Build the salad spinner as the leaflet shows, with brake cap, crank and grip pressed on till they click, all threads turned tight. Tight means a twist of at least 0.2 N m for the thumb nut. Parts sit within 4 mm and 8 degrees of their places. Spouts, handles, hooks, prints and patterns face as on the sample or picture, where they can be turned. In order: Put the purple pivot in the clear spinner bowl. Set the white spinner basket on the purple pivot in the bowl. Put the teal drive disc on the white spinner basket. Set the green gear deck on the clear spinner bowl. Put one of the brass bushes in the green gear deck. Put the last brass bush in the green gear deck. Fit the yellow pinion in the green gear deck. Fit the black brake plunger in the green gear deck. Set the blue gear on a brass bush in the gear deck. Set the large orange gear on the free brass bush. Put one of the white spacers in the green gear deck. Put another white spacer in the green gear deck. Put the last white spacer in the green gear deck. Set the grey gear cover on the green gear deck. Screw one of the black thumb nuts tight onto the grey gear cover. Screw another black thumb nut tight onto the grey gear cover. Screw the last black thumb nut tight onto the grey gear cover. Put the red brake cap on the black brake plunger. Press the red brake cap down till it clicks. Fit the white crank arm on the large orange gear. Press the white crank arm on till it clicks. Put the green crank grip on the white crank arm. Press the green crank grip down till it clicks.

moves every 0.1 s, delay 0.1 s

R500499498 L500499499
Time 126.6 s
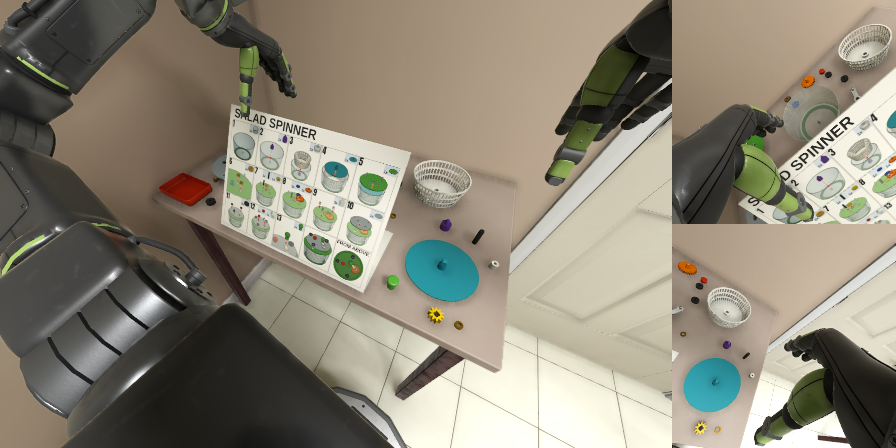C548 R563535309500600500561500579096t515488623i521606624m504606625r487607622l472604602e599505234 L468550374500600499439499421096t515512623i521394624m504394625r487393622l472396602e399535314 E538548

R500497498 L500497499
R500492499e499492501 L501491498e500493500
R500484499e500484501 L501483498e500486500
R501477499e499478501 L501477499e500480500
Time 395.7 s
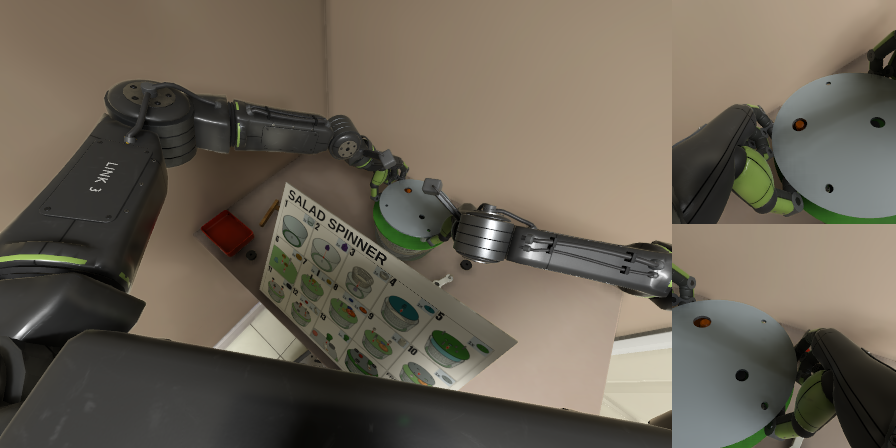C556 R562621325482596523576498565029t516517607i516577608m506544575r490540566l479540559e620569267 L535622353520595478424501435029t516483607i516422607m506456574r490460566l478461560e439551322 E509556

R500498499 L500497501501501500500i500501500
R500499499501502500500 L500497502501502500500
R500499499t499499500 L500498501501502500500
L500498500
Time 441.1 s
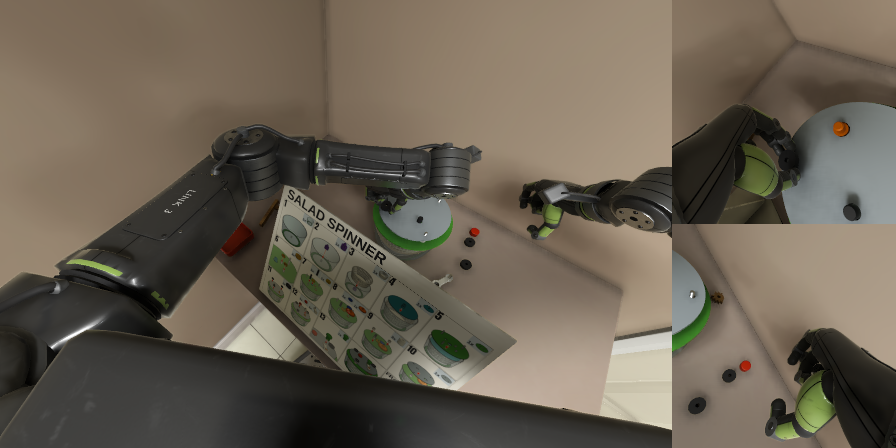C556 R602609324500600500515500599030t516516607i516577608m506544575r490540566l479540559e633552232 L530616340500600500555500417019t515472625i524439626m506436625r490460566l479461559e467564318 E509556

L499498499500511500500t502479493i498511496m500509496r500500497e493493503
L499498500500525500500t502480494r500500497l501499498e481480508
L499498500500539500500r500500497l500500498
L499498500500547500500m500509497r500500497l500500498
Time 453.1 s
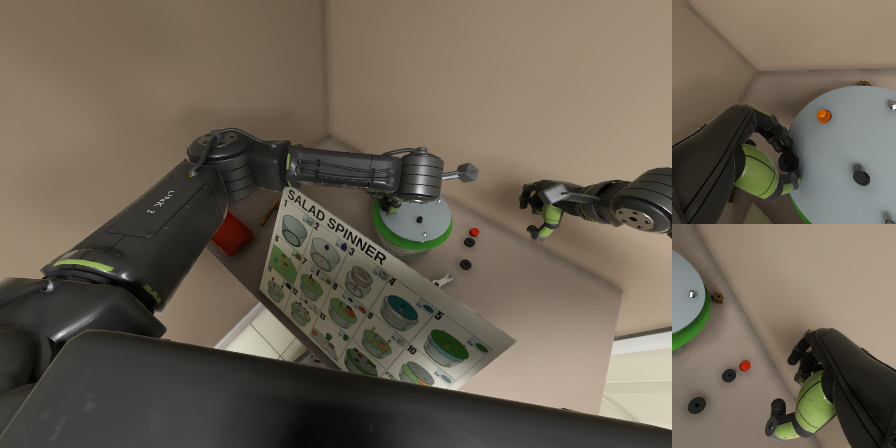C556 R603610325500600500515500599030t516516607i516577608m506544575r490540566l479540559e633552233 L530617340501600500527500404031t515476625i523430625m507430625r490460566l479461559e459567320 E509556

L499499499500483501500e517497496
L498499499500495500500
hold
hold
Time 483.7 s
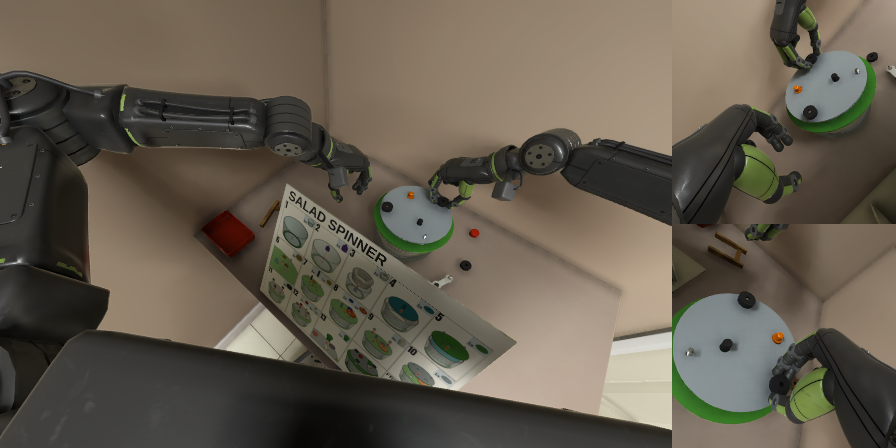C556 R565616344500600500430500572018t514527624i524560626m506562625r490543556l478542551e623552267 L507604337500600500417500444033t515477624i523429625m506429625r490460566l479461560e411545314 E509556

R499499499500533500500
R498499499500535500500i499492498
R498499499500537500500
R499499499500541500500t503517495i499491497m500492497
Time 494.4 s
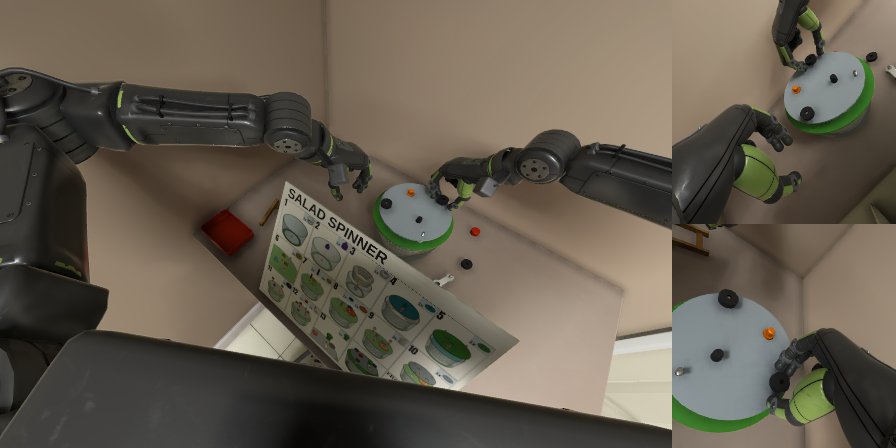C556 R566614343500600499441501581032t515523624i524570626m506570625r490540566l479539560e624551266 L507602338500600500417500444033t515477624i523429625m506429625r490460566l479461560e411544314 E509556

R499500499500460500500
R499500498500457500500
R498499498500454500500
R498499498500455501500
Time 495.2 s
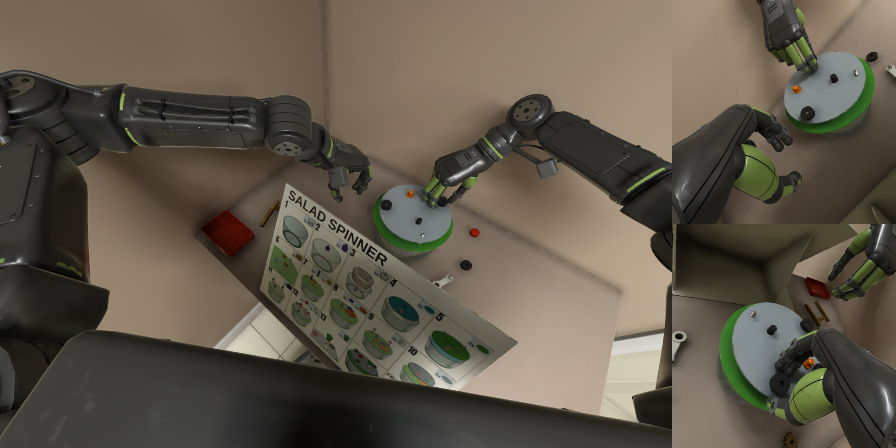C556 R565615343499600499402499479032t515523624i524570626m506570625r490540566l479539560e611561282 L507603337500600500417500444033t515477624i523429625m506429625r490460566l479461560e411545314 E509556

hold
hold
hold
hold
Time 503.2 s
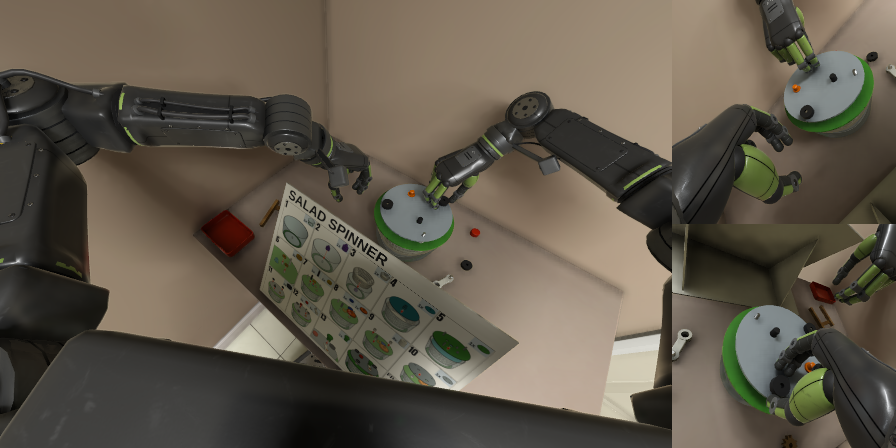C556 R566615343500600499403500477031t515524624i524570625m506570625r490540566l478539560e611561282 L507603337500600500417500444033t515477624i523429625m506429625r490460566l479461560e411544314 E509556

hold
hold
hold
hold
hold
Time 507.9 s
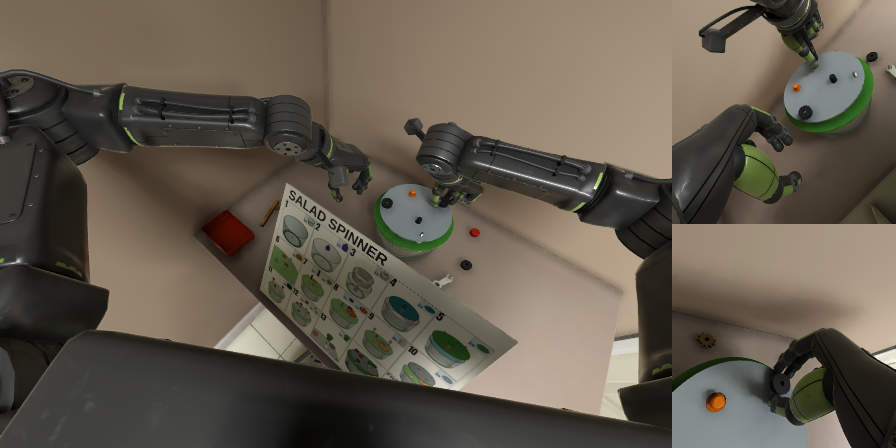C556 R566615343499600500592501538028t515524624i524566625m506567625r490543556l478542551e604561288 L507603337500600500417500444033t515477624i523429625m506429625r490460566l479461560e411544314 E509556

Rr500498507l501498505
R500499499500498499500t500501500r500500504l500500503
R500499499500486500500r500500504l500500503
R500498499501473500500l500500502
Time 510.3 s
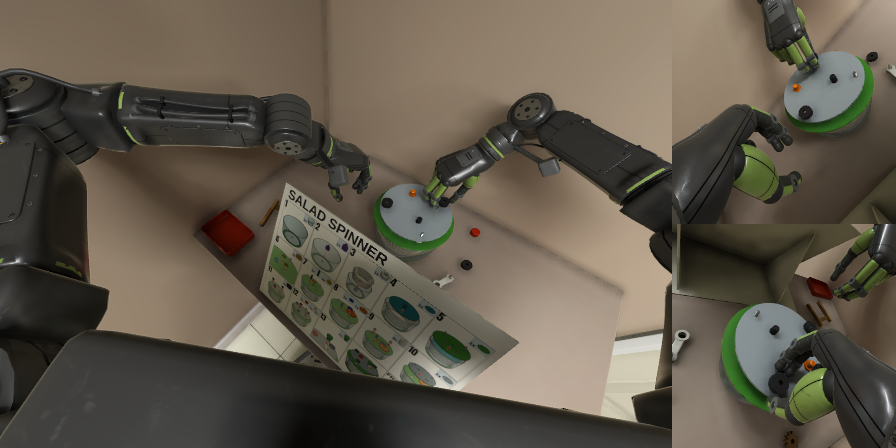C556 R566615343500600499402500479031t515524624i524569625m506570625r490540566l478539560e611562281 L507603337500600500417500444033t515477624i523429625m506429625r490460566l479461560e411544314 E509556

R500499499
hold
Rt500505500i500496500m501495500
hold
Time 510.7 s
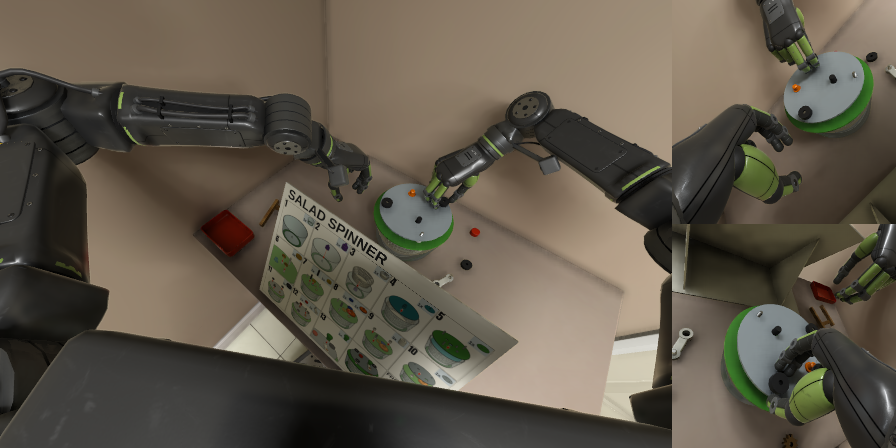C556 R566615343500600499403500477030t515524624i524569625m506570625r490540566l478539560e610562282 L507603337500600500417500444033t515477624i523429625m506429625r490460566l479461560e411544314 E509556

R500498498501500499500t500505500i500496500m500495500
Rt500499500i500496500m500495500e501496499
Rt500499500i500496500m500498500
R499499499i500495500m500501500
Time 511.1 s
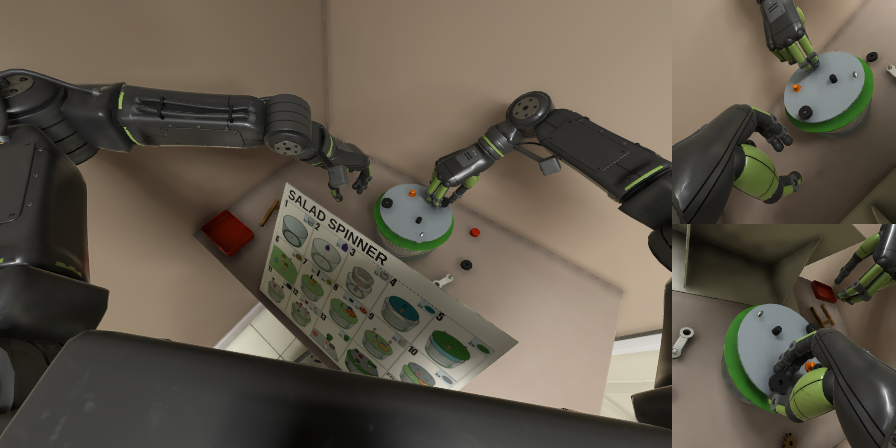C556 R566615343501600500403501477023t515527625i524564625m506564626r490540566l478539560e611561282 L507603337500600500417500444033t515477624i523429625m506429625r490460566l479461560e411544314 E509556

Rt500503500i500499500m500498500
Rt501510498i499497499m500495498r500501499l501500499
R500499499500505500500t501512497m500494498r500500497l501500497
R500499499500518500500i499496498
R500499499500531500500t501512497i499495498m499494498r500500497l501500497
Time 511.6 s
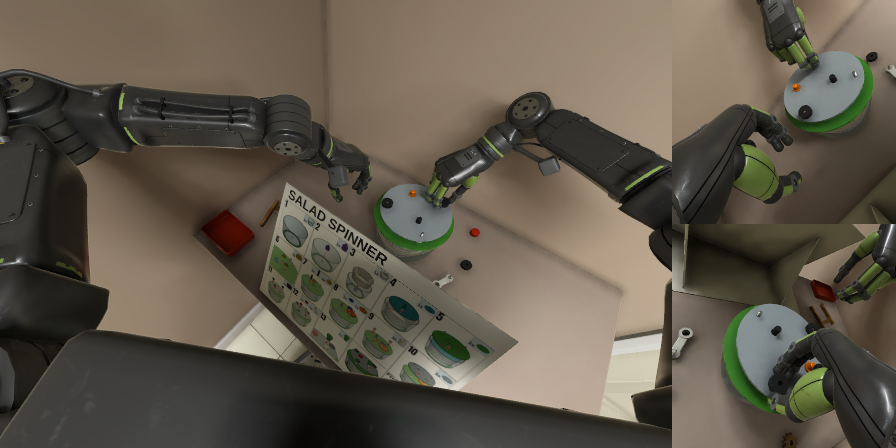C556 R566615343501600500402501480020t515528624i524563625m507563625r490540565l479539558e611561281 L507603337500600500417500444033t515477624i523429625m506429625r490460566l479461560e411544314 E509556

R500499499500540500500t501514496i499494498m499493497r500500497e523495472
R500498499500544500500t501515496i499493498r500500497l501501498
R499498499501544500500r500500497l500500498
R499499499501542500500t502513496i499494498l500500498
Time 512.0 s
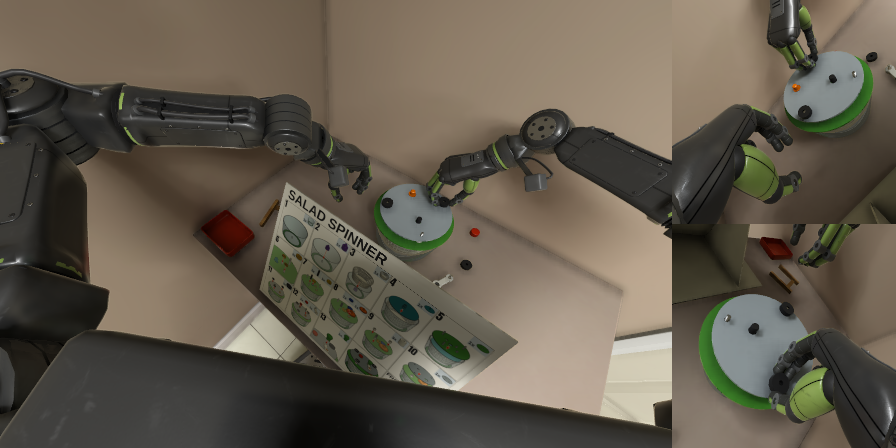C556 R566615343501600499406501534019t514529624i524562625m506563625r490540561l479539555e620559271 L507603337500600500417500444033t515477624i523429625m506429625r490460566l479461560e411544314 E509556

R499498499500540501500r500501497l500500498
R498498499500538501500t503515496i499493498m500492497l500501498
R498498499500537500500i499494498
R499498499500538500500t503516495i499493498r500501499l500501499
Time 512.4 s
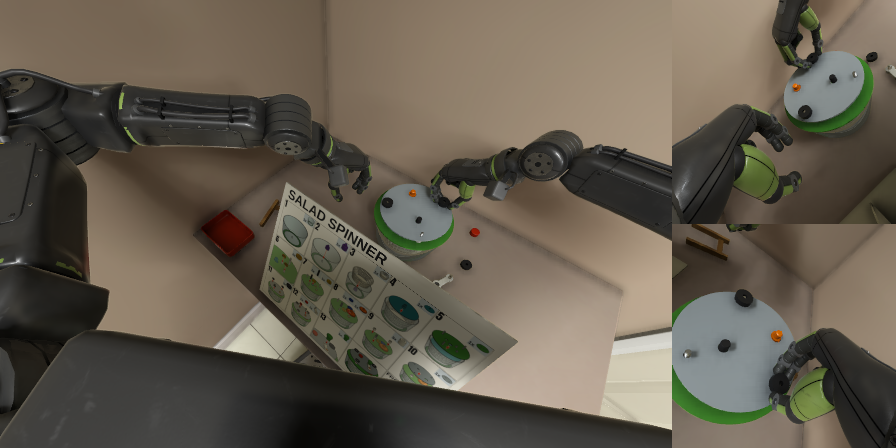C556 R566615343500600499441501581019t514529624i524562625m506563625r490541558l479540552e624556264 L507603338500600500417500444033t515477624i523429625m506429625r490460566l479461560e411544314 E509556

R500498499500539500500t503518495i499492498m500491497l500501499
R499498500500542500500t502516495i499493498m500492497r499501499
R499498500500546500500t503518494i498492497m499491496r499501499l500501499
R499499500500548500500t503519494m499490496r500501499
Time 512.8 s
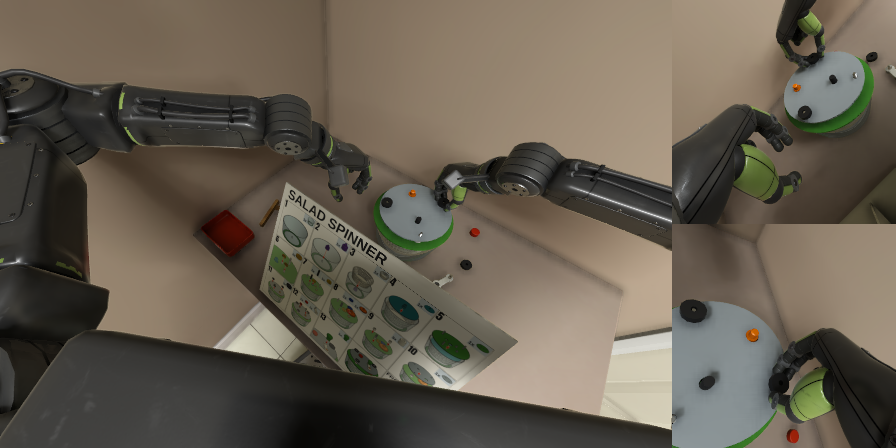C556 R566615343500600499495501600019t514529624i524562625m507563625r490541557l478541551e623557267 L507603338500600500417500444033t515477624i523429625m506429625r490460566l479461560e411544314 E509556

R499499500500548500500r500501499e476506532
R500498500500548499500
R500498500500548499500
R499499499499543500500e471506528
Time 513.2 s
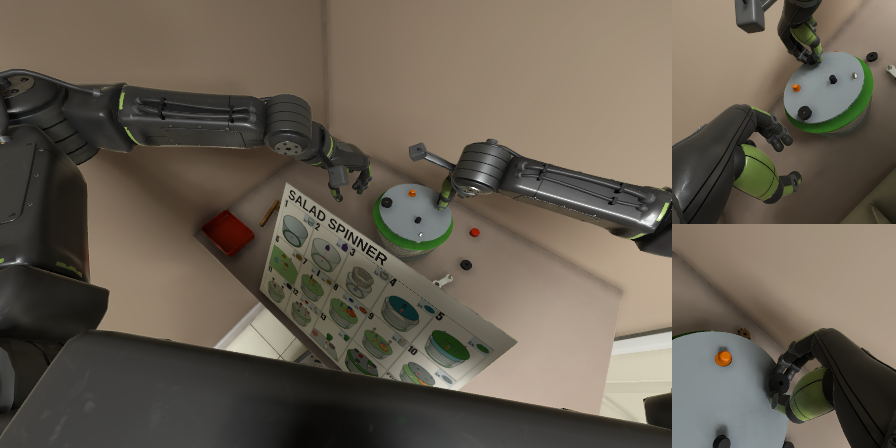C556 R566615343499600500561500579018t515529624i523562625m506562625r490543556l478542550e614561279 L507603338500600500417500444033t515477624i523429625m506429625r490460566l479461560e411544314 E509556

R499499498499536500500e476496523
R500498499499522499500
R500498499t503516495i499493498m500492496r500501500
Rt502513497i499494499m500493498
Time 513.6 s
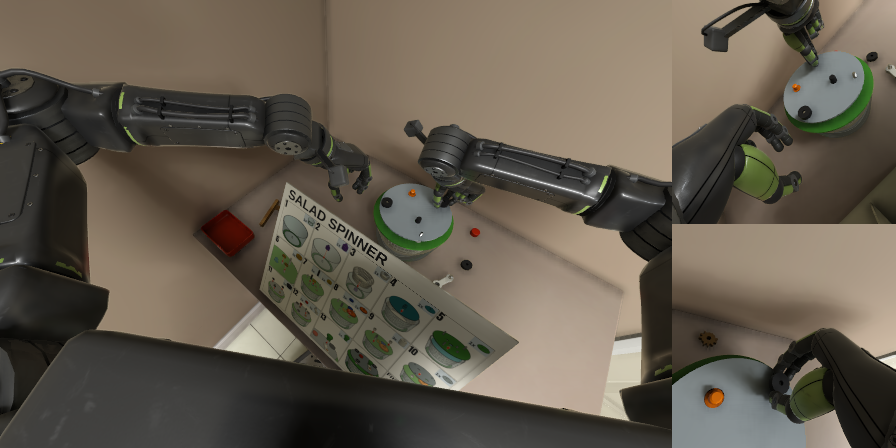C556 R566615343500600500592500540018t515529624i523562625m506562625r490543556l478542550e604561288 L507603337500600500417500444033t515477624i523429625m506429625r490460566l479461560e411544314 E509556

hold
Rt501510498i499495499m500494498
Rt501504499i500498499m500498499
Rt500499500i500501500m500501500
Rt500498500i500503500m500503500
Rt500496500i500505500m500505500
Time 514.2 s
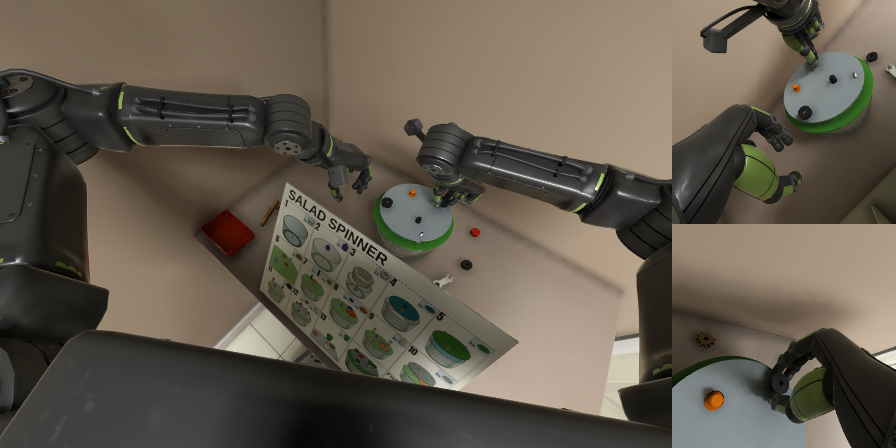C556 R566615343500600500592500539021t515527624i524563625m506564626r490543556l478542550e604561288 L507603337500600500417500444033t515477624i523429625m506429625r490460566l479461560e411544314 E509556

Rm500504499
Ri500503500m500503500r500499502l500499501
Ri500502500m500502500r500498506l501498505
R500499499500499500500r500499504l500499504
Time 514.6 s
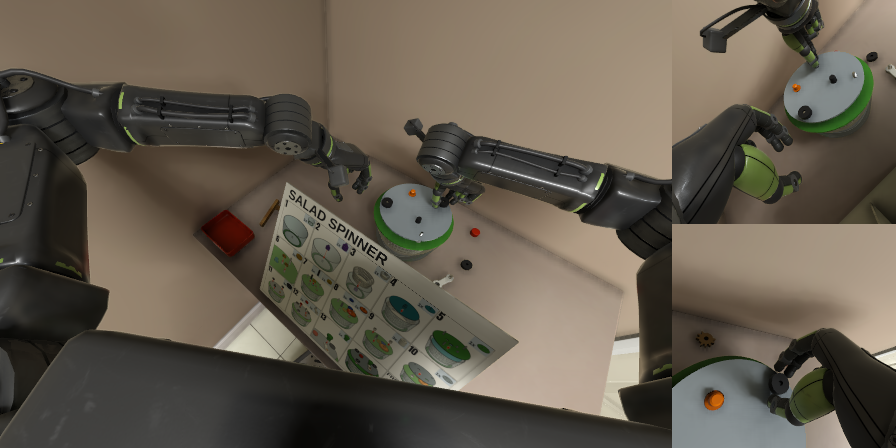C556 R566615343500600500592500539029t515524624i524568625m506568625r490543556l478542551e604561288 L507603337500600500417500444033t515477624i523429625m506429625r490460566l479461560e411544314 E509556

R500499499500488500500i500501500r500497504l501498504
R500499499500474500500r500498504l501499504e517491487
R500499498500463500500l501499504
R500499498500456501500r500500502
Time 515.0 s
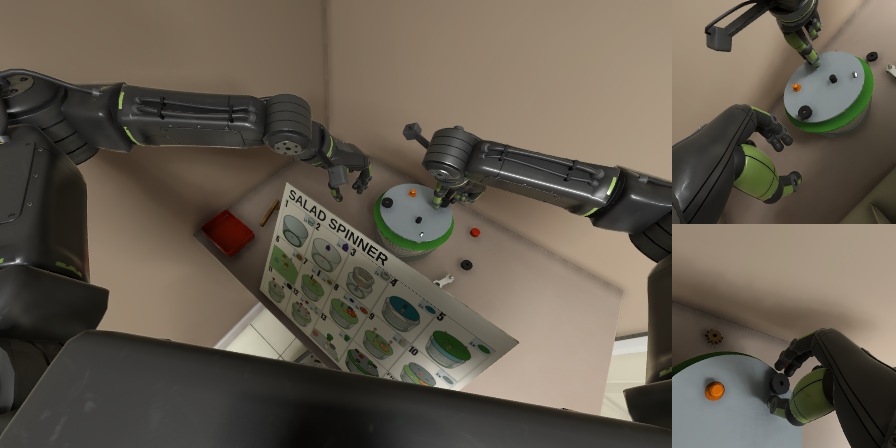C556 R566615343500600499583500555031t514524624i524569625m506570625r490540563l479539556e608559285 L507603337500600500417500444033t515477624i523429625m506429625r490460566l479461560e411544314 E509556

R500499499500453501500r500500502
R500499499501452500500l500500501e526493468
R499499499501452500500r500501501
R499499499500453501500
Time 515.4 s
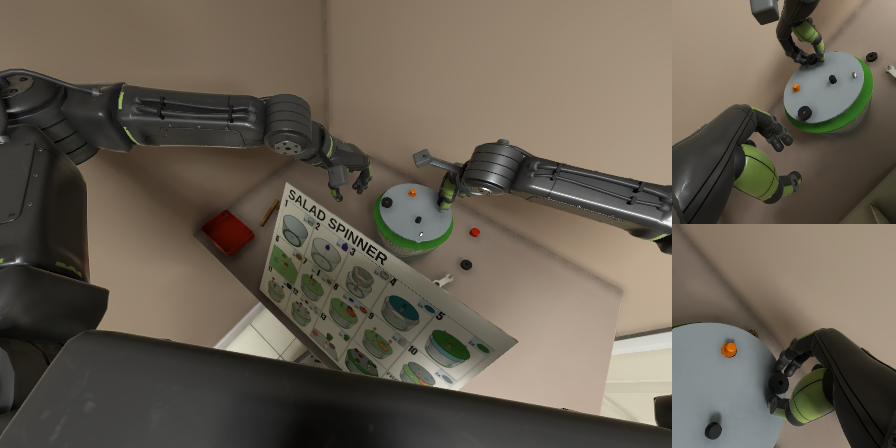C556 R566615343500600499530501595031t515523624i524569625m506570625r490540566l479539559e619556273 L507603338500600500417500444033t515477624i523429625m506429625r490460566l479461560e411544314 E509556

R500499499500457501500e512492481
R500498499501461501500
R499498500501464501500e503491496
R499499500500465500500
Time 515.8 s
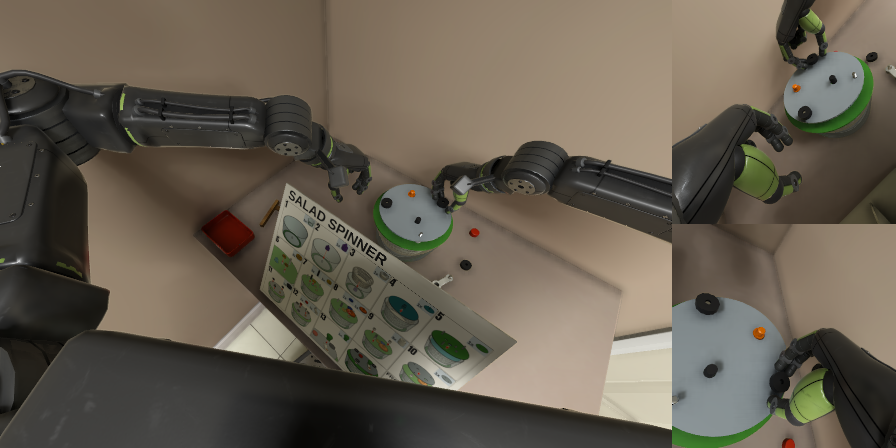C556 R566616343500600499466501594031t514523624i524569625m506570625r490540566l479539560e624554265 L507603338500600500417500444033t515477624i523429625m506429625r490460566l479461560e411545314 E509556

R500498500500466500500
R499498499500464500500e494514509
R499500499500461500500e491523512
R499500498500458500500
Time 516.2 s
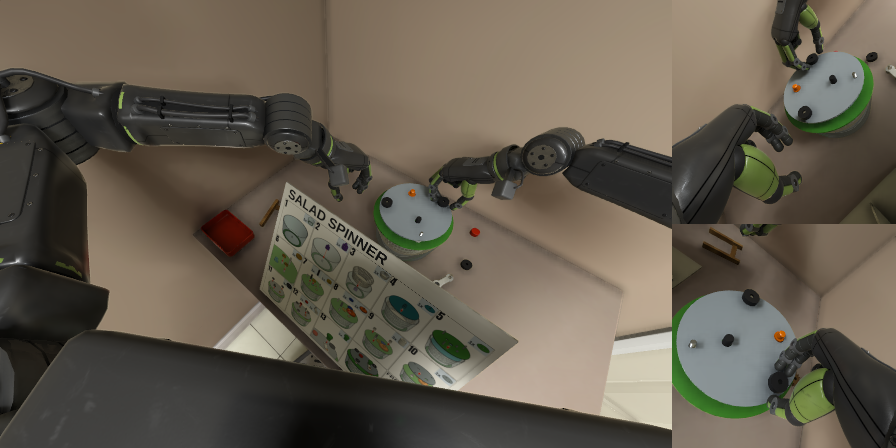C556 R566615343501600499424501565031t514523624i524569625m506570625r490540566l479539560e623554266 L507603338500600500417500444033t515477624i523429625m506429625r490460566l479461560e411544314 E509556

R499500498500455500500
R498498499501455500500
R498499499500459500500
R499498499500468500500
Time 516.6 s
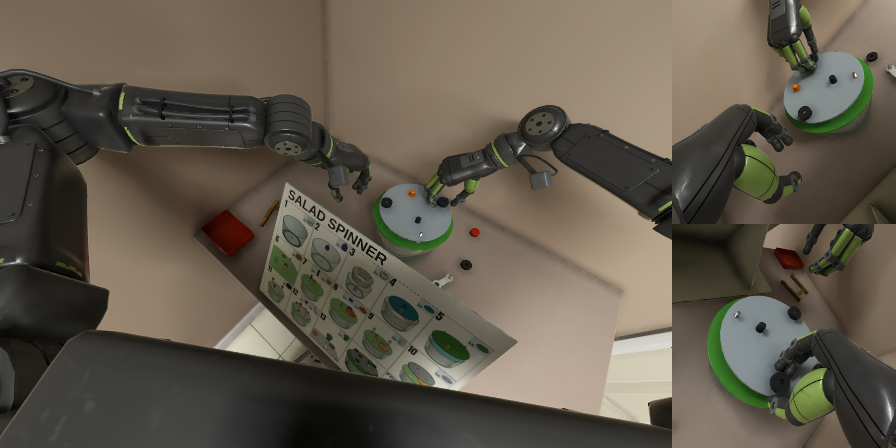C556 R566615343501600500400501506031t515523624i524569625m506570625r490540566l479539560e616561276 L507603338500600500417500444033t515477624i523429625m506429625r490460566l479461560e411544314 E509556

R499498498500483500500
R500499498
hold
R500499499
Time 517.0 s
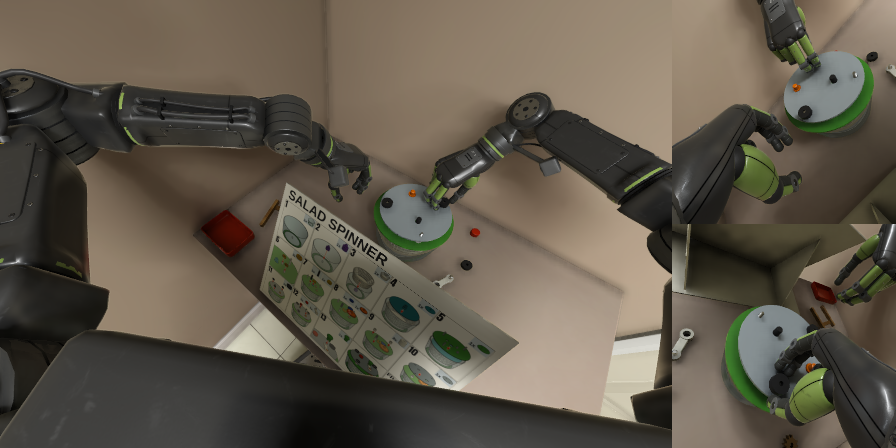C556 R566615342500600500403500477031t514523624i524569625m506570625r490540566l479539560e611562281 L507603337500600500417500444033t515477624i523429625m506429625r490460566l479461560e411544314 E509556

Rt500505500i500495500m500495500
R499499500
R499499500t500505500i500495500m500495500
Rt500505500i500495500m500495500
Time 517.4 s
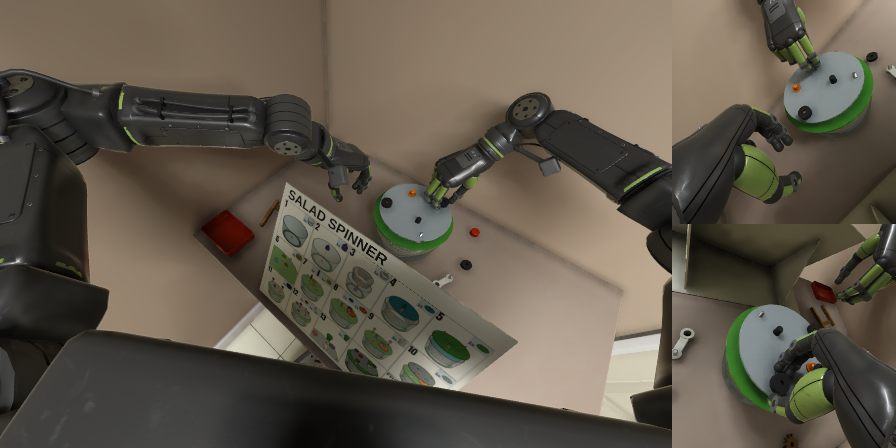C556 R566615343500600500403500477024t515527624i524566625m506566626r490540566l479539560e611562282 L507603337500600500417500444033t515477624i523429625m506429625r490460566l479461560e411544314 E509556

Rt501500500i500499500m500494500
Rt501505499i499497499m500497499
Rt501513496i499494498m500495497r500500498l500501498
Rt501516495i499494498r500500497l501500497
R500499499500503500500t501516496i499493498m500493497r500500497l501500497
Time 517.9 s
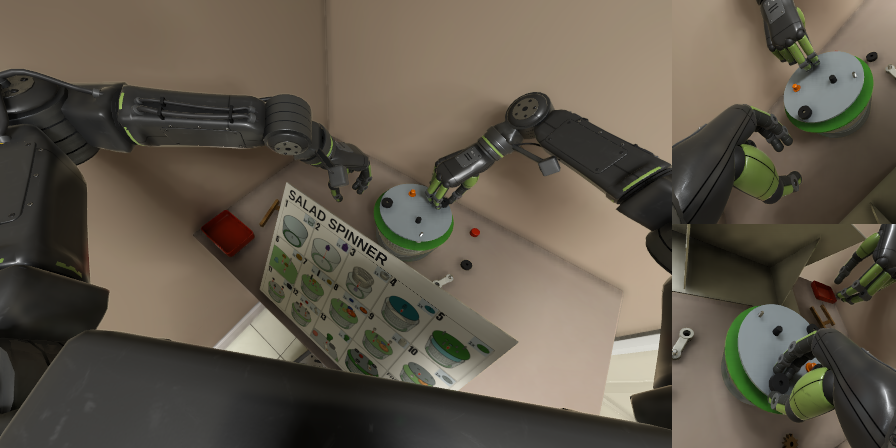C556 R566615343500600500403500477019t515529624i524563625m506563625r490540565l479539558e611562282 L507603337500600500417500444033t515477624i523429625m506429625r490460566l479461560e411544314 E509556

R499498499501516500500t501515496i499492498r500500497l501500497e511496489
R499498499501530500500r500500497
R500498499500540500500r500500497l500500498
R500499499500544500500t502516495m499492497r500500497l500500498
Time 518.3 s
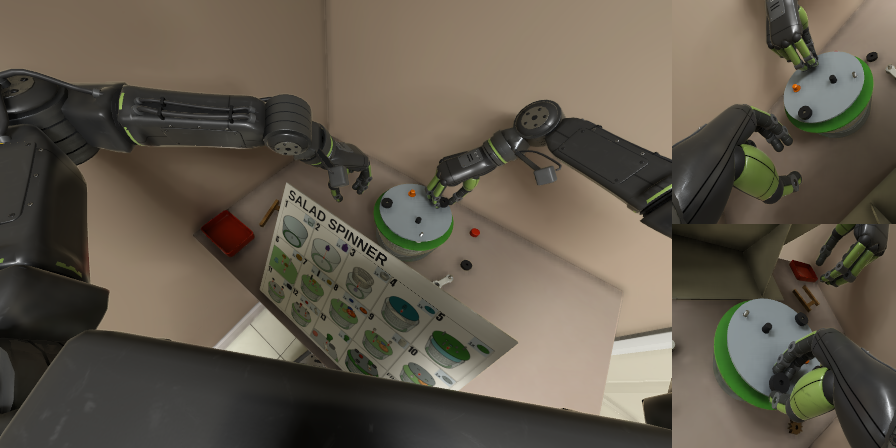C556 R566615343501600500400501508019t514530624i524563625m506563625r490540561l479539555e615561277 L507603337500600500417500444033t515477624i523429625m506429625r490460566l479461560e411544314 E509556

R499499499500544500500t503518494i498491497m499491496l500501498e518489476
R499498499500543500500t503519494r500501498l500501498
R499498499500540500500t504520494i498490497m500490496
R499498499501537501500r499501498l500501499
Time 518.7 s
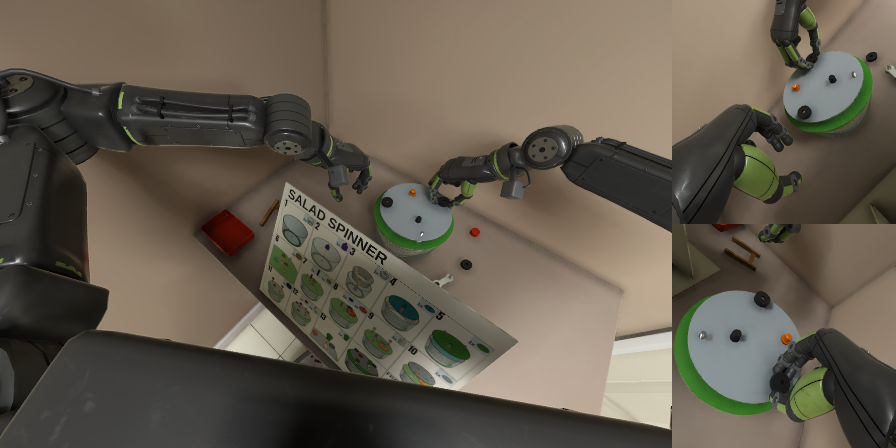C556 R566615343501600499425501566018t514530624i524563625m506563625r491541558l479540552e623556267 L507603338500600500417500444033t515477624i523429625m506429625r490460566l479461560e411544314 E509556

R499498500501536501500l500501499e502499496
R499498500500537500500r499501499
R499498500500539500500
R499498500500542500500
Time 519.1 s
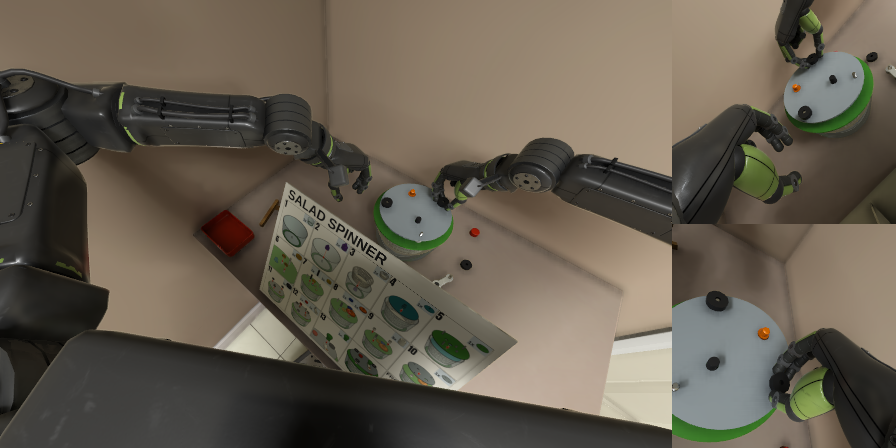C556 R566615343500600499469501595018t515530624i524563625m506563625r490542556l478541551e624556264 L507603338500600500417500444033t515477624i523429625m506429625r490460566l479461560e411544314 E509556

R499499500500545500500r500502499
R499498500500547500500
R499498499500549500500
R500499500499549499500e470506536
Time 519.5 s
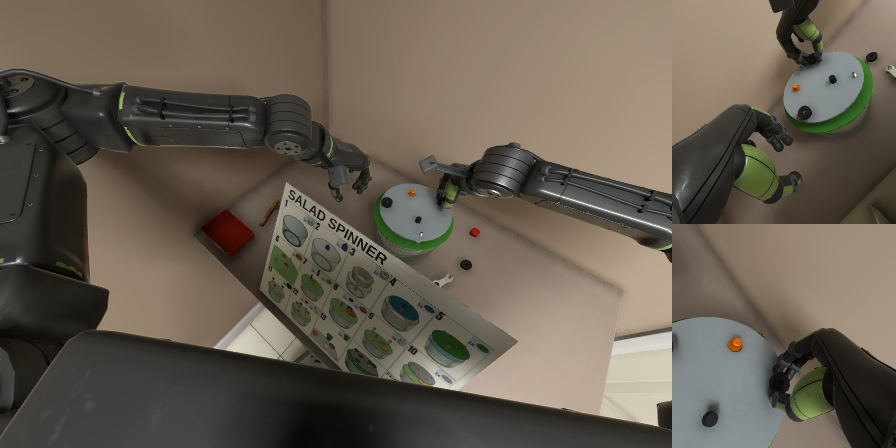C556 R566615343499600500535501594018t515530624i524563625m506563625r490543556l478541551e620559271 L507603338500600500417500444033t515477624i523429625m506429625r490460566l479461560e411544314 E509556

R500499500499548499500
R500498499500544499500
R499499498499538500500e474499524
R500499498499525500500
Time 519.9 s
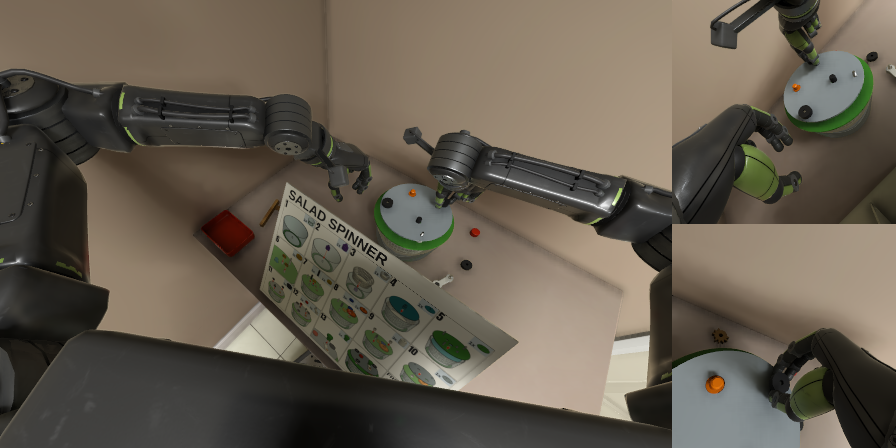C556 R566616343499600500585500552018t515530624i524563625m506563625r490543556l478541551e608563284 L507603337500600500417500444033t515477624i523429625m506429625r490460566l479461560e411544314 E509556

R500498499499511499500e492493508
hold
R500498499500500500500
hold
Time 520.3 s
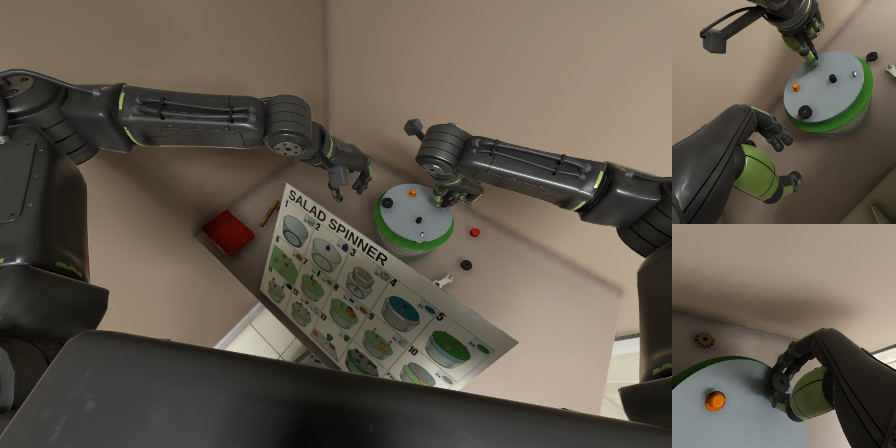C556 R566615343500600500593500538018t515530624i524563625m506563625r490543556l478541551e604560288 L507603337500600500417500444033t515477624i523429625m506429625r490460566l479461560e411544314 E509556

R500499499t502515495i498492497m500493497
Rt500505499i499497499m500498499
Rt500499500i500501500m500501500
Rt500497500i500503500m500503500
Rt500496500i500505500m500505500
Rt500495500i500506500m500506500r500498503l500500503
